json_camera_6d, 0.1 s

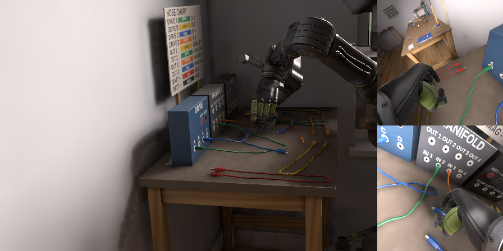R 288 16 1763, 0 100 9, -89 -5 45, 1, tips 18 35 107, 19 57 108, 6 44 64, -10 41 57, -21 40 52. L 207 -13 1424, -15 93 32, 30 -27 91, 9, tips 18 -30 107, 18 -64 108, 7 -43 74, -10 -40 66, -21 -39 59. Base. Camera 504, -7 -96 -26
{"right": {"position": [0.288, 0.016, 1.763], "rotation": [-0.448, 0.082, -0.891, -0.894, -0.045, 0.445], "gripper": 0.001, "thumb": [0.018, 0.035, 0.107], "index": [0.019, 0.057, 0.108], "middle": [0.006, 0.044, 0.064], "ring": [-0.010, 0.041, 0.057], "little": [-0.021, 0.040, 0.052]}, "left": {"position": [0.207, -0.013, 1.424], "rotation": [-0.941, -0.239, 0.241, 0.302, -0.268, 0.915], "gripper": 0.009, "thumb": [0.018, -0.030, 0.107], "index": [0.018, -0.064, 0.108], "middle": [0.007, -0.043, 0.074], "ring": [-0.010, -0.040, 0.066], "little": [-0.021, -0.039, 0.059]}, "base": [0.000, 0.000, 0.000]}

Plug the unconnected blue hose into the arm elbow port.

{"right": {"position": [0.287, -0.015, 1.770], "rotation": [-0.513, 0.076, -0.855, -0.858, -0.060, 0.510], "gripper": 0.000, "thumb": [0.020, 0.050, 0.098], "index": [0.021, 0.042, 0.099], "middle": [0.006, 0.044, 0.063], "ring": [-0.010, 0.042, 0.057], "little": [-0.021, 0.041, 0.052]}, "left": {"position": [0.208, -0.014, 1.424], "rotation": [-0.941, -0.240, 0.240, 0.302, -0.268, 0.915], "gripper": 0.009, "thumb": [0.017, -0.029, 0.106], "index": [0.017, -0.064, 0.108], "middle": [0.006, -0.044, 0.073], "ring": [-0.010, -0.040, 0.066], "little": [-0.021, -0.039, 0.059]}, "base": [0.000, 0.000, 0.000]}
